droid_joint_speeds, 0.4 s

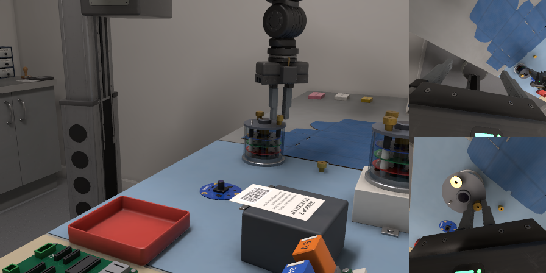R joints 95 39 -128 94 -55 2 -150, 523 -345 938, 0 0 -100, 91 41 0, 19. L joints 121 -4 -127 56 -76 47 146, 626 91 1249, 0 0 -100, 0 -100 0, 110. Torso joints 862. Base. Camera 515 -1281 1130, -17 95 -26, 98 18 1

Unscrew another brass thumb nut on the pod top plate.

[-0.13, 0.08, 0.30, -0.01, -0.22, -0.09, 1.57, 0.69, 0.00, 0.00, 0.01, 0.01, 0.00, -0.01, 0.01, 0.00, 0.000, 0.000, 0.000, 0.000]
